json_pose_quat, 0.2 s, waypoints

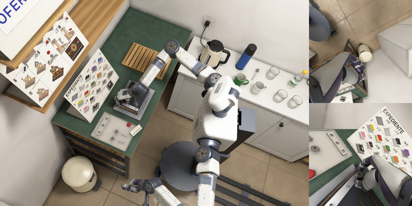R 601 -150 92, 3 -3 -100, 99 15 3, 32, tips 15 23 124, 24 70 126, 6 70 126, -10 41 64, -22 40 57. L 463 403 160, 95 -3 -31, 31 1 95, 10, tips 15 -34 124, 24 -59 125, 7 -60 125, -10 -40 66, -21 -39 59. Camera 398 645 1703, -1 -46 -89, -98 -17 10
{"right": {"position": [0.601, -0.150, 0.092], "rotation": [0.021, 0.651, 0.759, 0.001], "gripper": 0.032, "thumb": [0.015, 0.023, 0.124], "index": [0.024, 0.070, 0.126], "middle": [0.006, 0.070, 0.126], "ring": [-0.010, 0.041, 0.064], "little": [-0.022, 0.040, 0.057]}, "left": {"position": [0.463, 0.403, 0.160], "rotation": [0.427, 0.574, 0.569, 0.406], "gripper": 0.010, "thumb": [0.015, -0.034, 0.124], "index": [0.024, -0.059, 0.125], "middle": [0.007, -0.060, 0.125], "ring": [-0.010, -0.040, 0.066], "little": [-0.021, -0.039, 0.059]}}

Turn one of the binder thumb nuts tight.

{"right": {"position": [0.601, -0.151, 0.091], "rotation": [0.017, 0.507, 0.862, 0.009], "thumb": [0.016, 0.023, 0.124], "index": [0.024, 0.071, 0.126], "middle": [0.006, 0.070, 0.125], "ring": [-0.010, 0.041, 0.066], "little": [-0.021, 0.039, 0.059]}, "left": {"rotation": [0.426, 0.574, 0.570, 0.406], "middle": [0.006, -0.060, 0.125], "ring": [-0.010, -0.040, 0.065]}}
